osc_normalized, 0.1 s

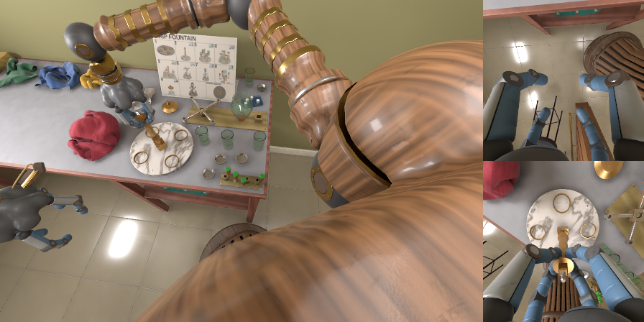R 691 27 1062, -2 -1 -100, -68 -73 2, 18, tips 0 -18 178, 18 0 178, 0 19 179, -20 0 179. L 459 360 1050, 0 0 -100, 0 -100 0, 90, tips 0 55 179, 55 0 179, 0 -55 179, -55 0 179. Base. Camera 91 -33 1605, 39 -26 -88, -55 -83 0

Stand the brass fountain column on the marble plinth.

[0.001, -0.003, -0.002, 0.000, 0.000, 0.000, 0.97, 0.003, -0.053, 0.038, 0.066, 0.000, 0.063, 0.011, 0.072, 0.069, -0.075, 0.001, 0.075, 0.000, 0.000, 0.000, 0.000, 0.000, 0.000, 0.08, 0.000, 0.000, 0.000, 0.000, 0.000, 0.000, 0.000, 0.000, 0.000, 0.000, 0.000, 0.000, 0.000, 0.000, 0.000]
